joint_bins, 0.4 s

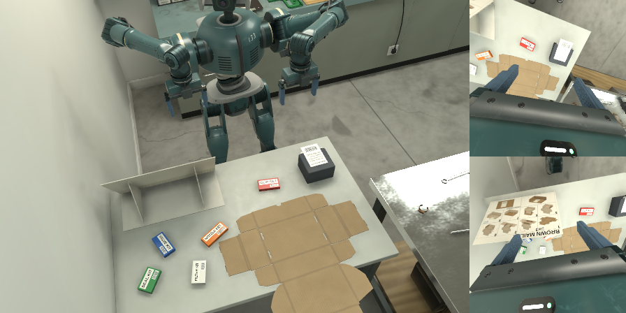R joints -17 135 36 103 -46 89 -145, 390 -279 432, 0 0 -100, 0 100 0, 110. L joints 125 20 -103 75 -58 98 -127, 487 91 428, 0 0 -100, 0 100 0, 110. Torso joints 460. Base. Camera 1374 -390 1284, -63 16 -76, 33 94 -8

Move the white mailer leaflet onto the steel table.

128 128 128 128 128 128 128 255 128 128 128 129 128 128 128 255 128 205 78 118
